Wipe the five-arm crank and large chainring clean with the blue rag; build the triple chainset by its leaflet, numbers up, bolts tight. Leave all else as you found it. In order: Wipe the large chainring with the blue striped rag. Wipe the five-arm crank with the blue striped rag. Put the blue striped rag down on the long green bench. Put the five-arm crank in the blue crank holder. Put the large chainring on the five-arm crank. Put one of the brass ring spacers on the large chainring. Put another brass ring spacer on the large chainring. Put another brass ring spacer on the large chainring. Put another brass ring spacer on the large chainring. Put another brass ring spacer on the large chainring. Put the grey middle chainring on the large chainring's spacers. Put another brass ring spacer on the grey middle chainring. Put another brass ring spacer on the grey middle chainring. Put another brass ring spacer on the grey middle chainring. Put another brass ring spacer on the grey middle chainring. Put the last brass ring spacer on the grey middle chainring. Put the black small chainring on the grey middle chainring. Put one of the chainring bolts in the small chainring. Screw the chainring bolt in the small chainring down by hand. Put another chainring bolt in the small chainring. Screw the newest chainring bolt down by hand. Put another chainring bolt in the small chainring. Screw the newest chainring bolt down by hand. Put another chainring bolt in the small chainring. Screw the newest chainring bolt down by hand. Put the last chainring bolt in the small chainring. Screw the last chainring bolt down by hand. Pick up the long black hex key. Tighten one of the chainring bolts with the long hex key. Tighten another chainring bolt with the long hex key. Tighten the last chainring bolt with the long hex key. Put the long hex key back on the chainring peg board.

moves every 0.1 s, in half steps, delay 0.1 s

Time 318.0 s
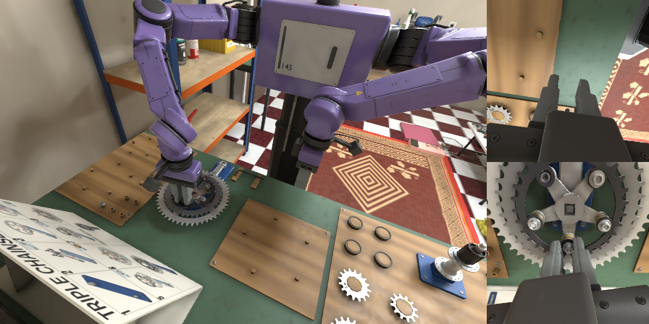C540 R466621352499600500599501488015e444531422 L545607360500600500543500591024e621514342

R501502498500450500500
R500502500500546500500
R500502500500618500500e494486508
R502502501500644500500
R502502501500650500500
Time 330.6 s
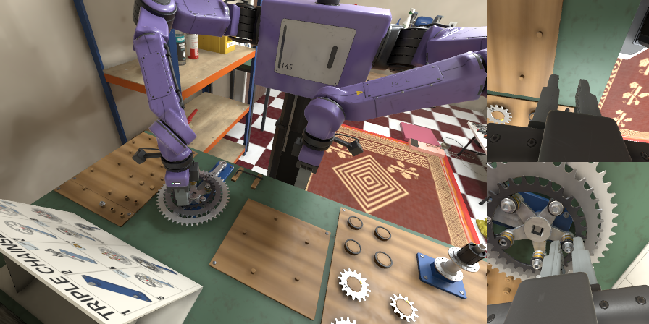C540 R466621352500600501521501402015e447524419 L545607360500600500543500590024e621513342

R503502499500350500500
R503502499500350500500e477530527
R503502499500350500500
R503502499500350500500
R503502499500350500500e477530527
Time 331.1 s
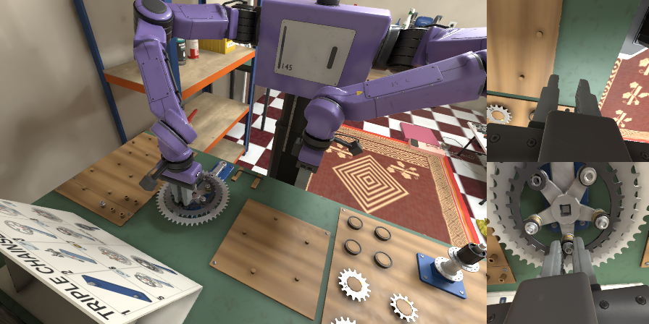C540 R466621352499600500597501477015e445530422 L545607360500600500543500591024e621513342

R501502498500368500485
R500502500500450500500
R501502498500546500500e489500515
R503502499500618500500
R503502499500646500500
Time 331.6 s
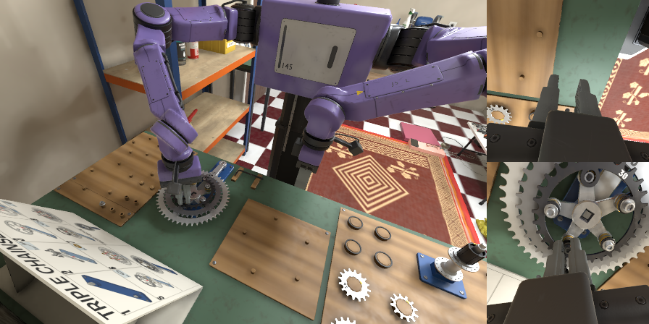C540 R466621352499600500598501520008e444533423 L545607360500600500543500590024e621513342

R503502499500650500500
R501502498500650500500e498478506
R501502498500650500500
R501502498500650500500
R501502498500650500500e501476503
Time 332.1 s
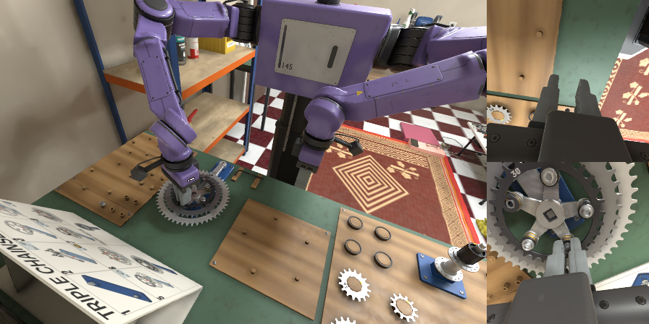C540 R466621352500600500561500421008e445528421 L545607360500600500543500591024e620513342

R501502498502650501500
R501502498502648501500
R501502498502648501500e507472499
R501502498500648500500
R501502498500650500500
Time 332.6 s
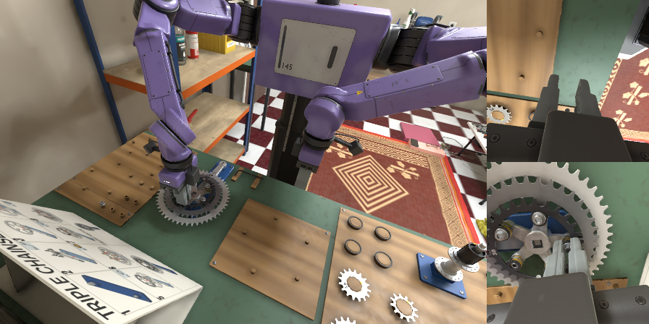C540 R466621352501600500456500410008e449521418 L545607360500600500543500590024e621513342

R501502498500650500500e513470495
R503502499502650501500
R503502499502650501500
R503502499502650501500e524468490
R501502498500650500500
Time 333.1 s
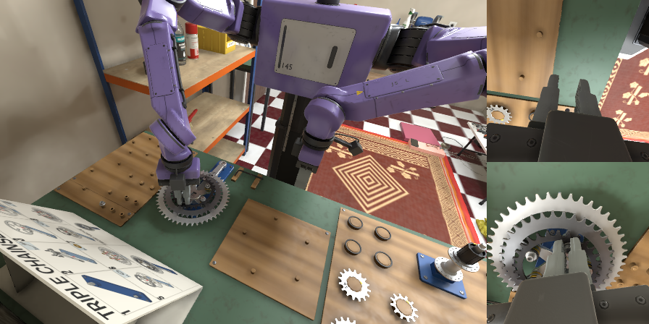C540 R466622352501600500400501501008e455514414 L545607360500600500543500590024e621513342

R500502500500648500500
R500502500500648500500e531472489
R501502498500648500500
R501502498502650501500
R501502498502650501500e539480486
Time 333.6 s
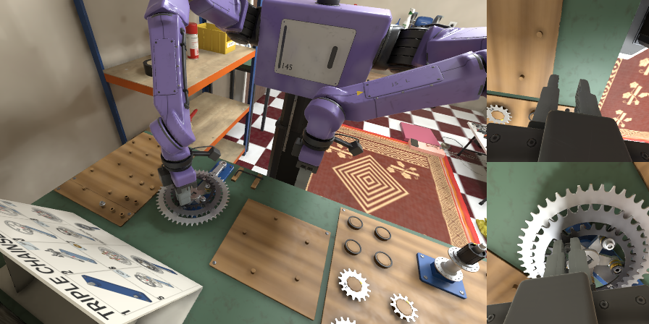C540 R466622352501600499456501590008e464507410 L545607360500600500543500591024e621513342

R501502498501650503500
R501502498499648502500
R501502498499648502500e538488488
R501502498499648502500
R501502498502650501500
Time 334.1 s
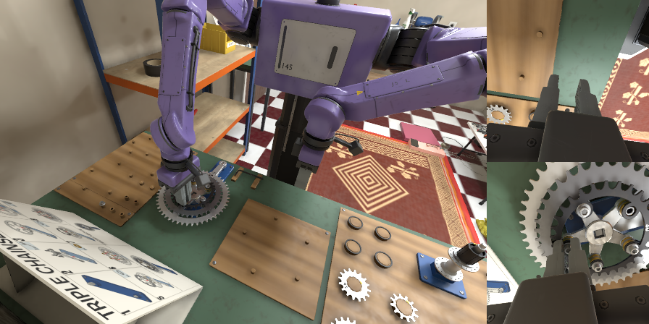C540 R466622352500600500562500578008e477503405 L545607360500600500543500590024e621513342

R501502498502642501500
R501502498499600502500e531500489
R501502498499552502500
hold
hold
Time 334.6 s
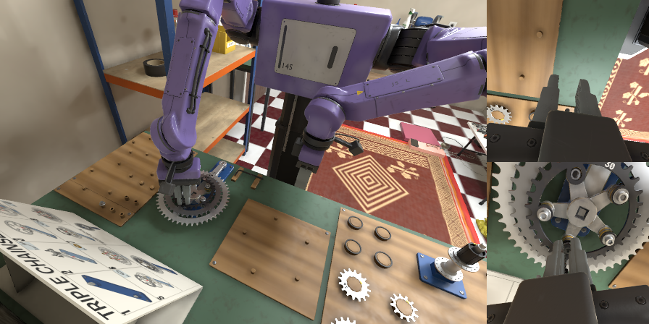C540 R466622352500600500599500512009e487502401 L545607360500600500543500590024e621513342

hold
R501502498500500500518
hold
hold
hold
R500498500500494500500
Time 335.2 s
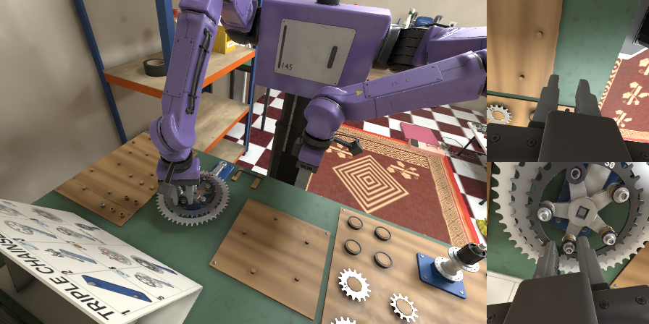C540 R466622352500600500599500512027e487502401 L545607360500600500543500590024e621513342

R489484500500472500500
R472470499500444500500
R448470500500412500500
R428482502500386500500
R414494503500372500500
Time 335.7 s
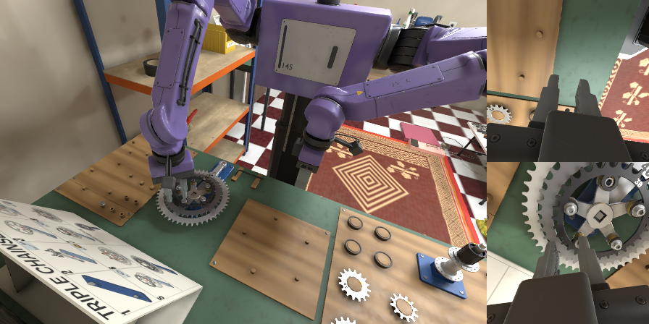C540 R460617352500600500589500546027e483500404 L545607360499600500543500590024e621513342

R410500501499366502500
R410502501499366502500e391538547
R412502502499364502500
R410502503500366500500
R410500503500366500500
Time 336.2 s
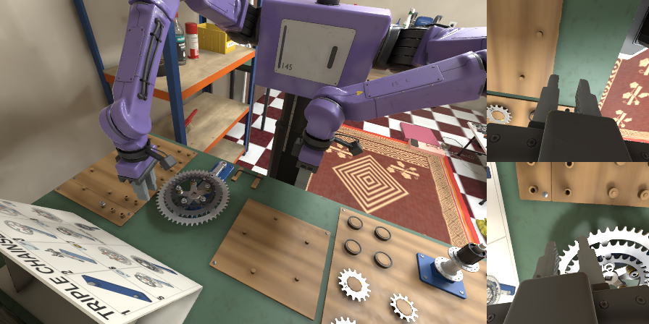C540 R441617353500600499509501600027e463505411 L545607360499600500543500591024e621513342

R410502503500366500500
R412502504499364502500
R412502504499364502500e442568540
R412504502499364502500e451576533
R416514503500366500500
